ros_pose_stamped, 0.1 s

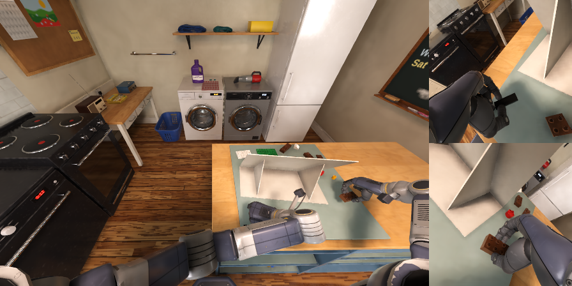R 439 -624 944, 0 1 -100, 98 20 0, 25, tips 15 27 124, 23 67 125, 6 67 125, -10 43 56, -22 42 51. L 364 -190 933, 16 -10 -98, -54 -84 -1, 4, tips 18 -32 107, 19 -59 108, 6 -44 66, -10 -42 59, -21 -41 54. Base. Camera 117 -6 1554, 75 -1 -66, -1 -100 0
right_pose: {position: {x: 0.4391, y: -0.6242, z: 0.9440}, orientation: {x: -0.632, y: -0.775, z: -0.003, w: 0.002}}
right_gripper: {position: 0.0251}
right_thumb: {thumb_x: 0.0145, thumb_y: 0.0270, thumb_z: 0.1236}
right_index: {index_x: 0.0226, index_y: 0.0671, index_z: 0.1250}
right_middle: {middle_x: 0.0058, middle_y: 0.0672, middle_z: 0.1247}
right_ring: {ring_x: -0.0103, ring_y: 0.0429, ring_z: 0.0560}
right_little: {little_x: -0.0220, little_y: 0.0419, little_z: 0.0510}
left_pose: {position: {x: 0.3643, y: -0.1902, z: 0.9333}, orientation: {x: 0.955, y: -0.282, z: 0.092, w: 0.024}}
left_gripper: {position: 0.0043}
left_thumb: {thumb_x: 0.0175, thumb_y: -0.0323, thumb_z: 0.1066}
left_index: {index_x: 0.0185, index_y: -0.0587, index_z: 0.1081}
left_middle: {middle_x: 0.0063, middle_y: -0.0445, middle_z: 0.0660}
left_ring: {ring_x: -0.0101, ring_y: -0.0419, ring_z: 0.0591}
left_little: {little_x: -0.0213, little_y: -0.0409, little_z: 0.0535}
base: {forward: 0.0000, left: 0.0000, turn_left: 0.000}

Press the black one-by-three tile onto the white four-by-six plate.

right_pose: {position: {x: 0.4105, y: -0.6221, z: 0.9447}, orientation: {x: -0.629, y: -0.777, z: 0.001, w: 0.000}}
right_gripper: {position: 0.0105}
right_thumb: {thumb_x: 0.0185, thumb_y: 0.0652, thumb_z: 0.1066}
right_index: {index_x: 0.0206, index_y: 0.0454, index_z: 0.1171}
right_middle: {middle_x: 0.0051, middle_y: 0.0481, middle_z: 0.1165}
right_ring: {ring_x: -0.0106, ring_y: 0.0424, ring_z: 0.0556}
right_little: {little_x: -0.0213, little_y: 0.0411, little_z: 0.0515}
left_pose: {position: {x: 0.3686, y: -0.1675, z: 0.9365}, orientation: {x: 0.931, y: -0.352, z: 0.088, w: 0.026}}
left_gripper: {position: 0.0007}
left_thumb: {thumb_x: 0.0173, thumb_y: -0.0339, thumb_z: 0.1052}
left_index: {index_x: 0.0192, index_y: -0.0547, index_z: 0.1061}
left_middle: {middle_x: 0.0063, middle_y: -0.0445, middle_z: 0.0662}
left_ring: {ring_x: -0.0103, ring_y: -0.0416, ring_z: 0.0584}
left_little: {little_x: -0.0216, little_y: -0.0409, little_z: 0.0530}
